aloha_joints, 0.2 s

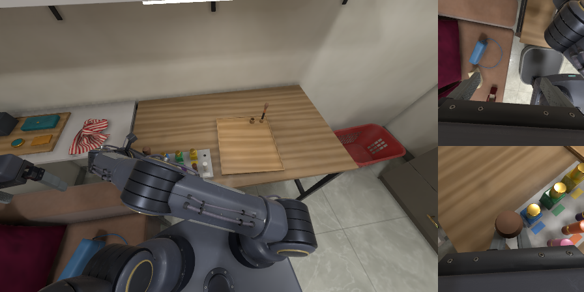R joints -69 82 -28 58 -21 68 107, 470 190 86, 47 -41 -79, -65 -76 0, 17. L joints -20 -18 -27 103 -28 91 -7, 271 385 322, 0 0 -100, 0 -100 0, 110. Torso joints 482. Camera 41 -14 704, 55 -14 -83, -24 -97 0
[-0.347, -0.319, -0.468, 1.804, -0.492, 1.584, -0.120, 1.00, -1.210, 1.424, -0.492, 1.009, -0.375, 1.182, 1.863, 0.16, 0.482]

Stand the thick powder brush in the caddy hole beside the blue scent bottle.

[-0.347, -0.319, -0.468, 1.804, -0.492, 1.584, -0.120, 1.00, -1.193, 1.415, -0.454, 1.008, -0.415, 1.191, 1.880, 0.25, 0.482]
